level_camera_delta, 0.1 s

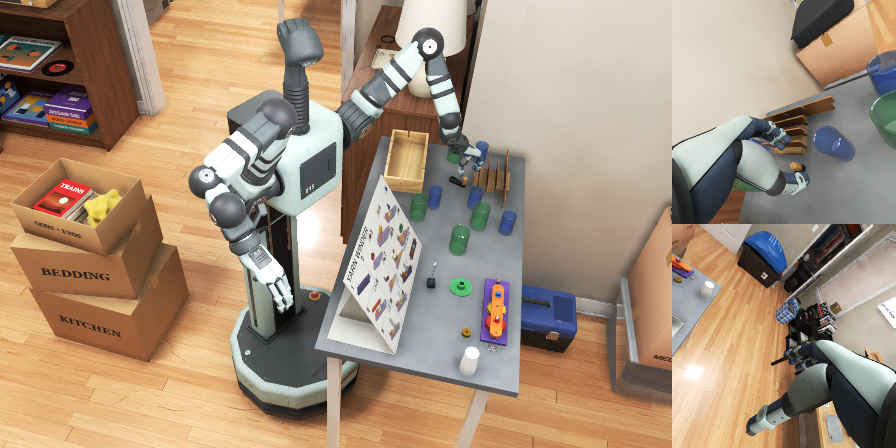R -121 975 775, 0 100 0, 74 0 -67, 81, tips 13 -10 103, 18 89 104, 3 90 105, -11 90 102. L 454 1248 1501, 1 100 -1, -88 0 -48, 43, tips 13 -11 104, 20 -68 105, 5 -67 105, -9 -34 55. Base. Camera 1382, 1 71 71, 100 -1 0

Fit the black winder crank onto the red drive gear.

R500501499 L496523559502487500499t500500500i500499500m500500500r500500500 B500500500
